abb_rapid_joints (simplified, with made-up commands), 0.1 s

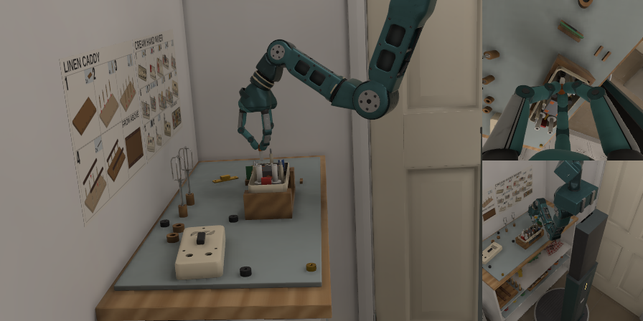R joints 25 14 107 15 -85 159, 478 -151 149, 0 -1 -100, -100 0 0, 6, tips 0 -12 151, 8 5 151, -10 6 152. Torso joints 838. Base. Camera 309 1444 527, 13 -96 -25, -99 -12 -8
MoveAbsJ [24.6,14.4,107.5,15.3,-84.5,159.1], v10, fine, tool0;
g_MoveTo 6.0;
Set_thumb [0.0,-12.2,151.1];
Set_index [8.3,4.8,151.3];
Set_middle [-10.5,6.1,151.6];
Set_torso [838.5];
Set_base [0.0,0.0,0.0];

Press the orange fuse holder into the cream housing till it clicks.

MoveAbsJ [24.7,14.1,106.7,15.7,-83.6,158.9], v60, fine, tool0;
g_MoveTo 24.9;
Set_thumb [0.0,12.6,135.0];
Set_index [-21.7,-12.2,125.3];
Set_middle [21.0,-11.7,125.2];
